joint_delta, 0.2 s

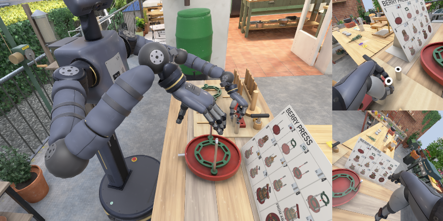R joints 74 57 -44 111 -115 97 -139, 538 -290 387, 0 0 -100, 100 0 0, 96, tips 15 -12 123, 21 106 124, 4 106 125, -13 107 122, -28 104 102. L joints 61 32 -73 59 94 -40 1, 672 148 69, -14 -40 -91, -94 33 1, 8, tips 15 -29 124, 16 -59 126, 7 -44 67, -10 -40 59, -21 -40 54. Torso joints 739. Base. Camera 598 -703 745, -28 75 -59, 95 28 -10

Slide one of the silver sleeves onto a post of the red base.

R500501500501500500500500 L525520498543481479547492t501489497i502512496m500500497r500499498l500499498 B500500500
